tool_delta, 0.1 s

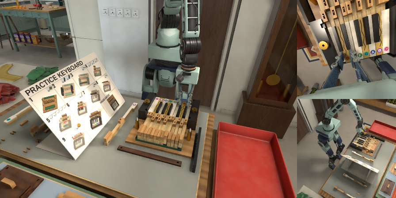R 174 506 761, 1 100 0, -95 1 32, 21. Base. Camera 579, 0 54 84, 100 0 0

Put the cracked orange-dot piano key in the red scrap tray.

R500500491500500500489 B500500500
